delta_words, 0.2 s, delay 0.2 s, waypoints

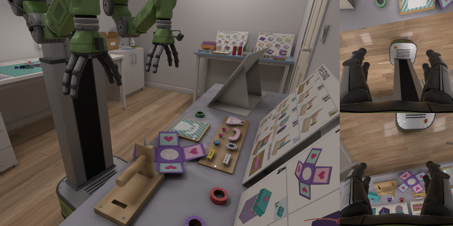R -211 179 573, 0 100 0, 60 0 80, 126, tips 18 -74 147, 18 74 147, -18 74 147, -18 -74 147. L -23 180 869, 0 100 0, -60 0 -80, 126, tips 18 74 147, 18 -74 147, -18 -74 147, -18 74 147. Base. Camera 1186, 1 41 91, 100 -3 0

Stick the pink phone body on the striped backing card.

R right 0 L right 0 B571408500
